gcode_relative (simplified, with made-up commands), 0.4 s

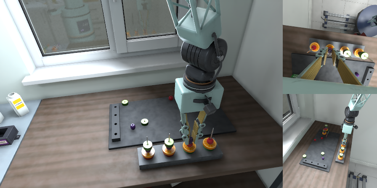R 678 -349 106, 0 0 -100, -53 85 0, 19. Base. Camera 218 -412 659, 69 38 -61, 43 -90 -7

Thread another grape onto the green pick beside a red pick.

G91 G1 X0.1 Y0.0 Z-3.0 A0.0 B0.0 C0.0 S16.5
